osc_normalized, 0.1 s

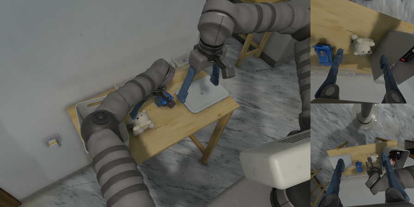R 396 -127 426, 0 0 -100, 0 100 0, 124. L 588 -48 149, 16 16 -97, -8 99 15, 124. Camera 63 284 993, 50 -36 -79, -55 -84 4

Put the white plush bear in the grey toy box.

[0.000, 0.000, 0.000, 0.000, 0.000, 0.000, -1.00, 0.023, 0.015, -0.102, 0.000, 0.000, 0.000, -1.00]
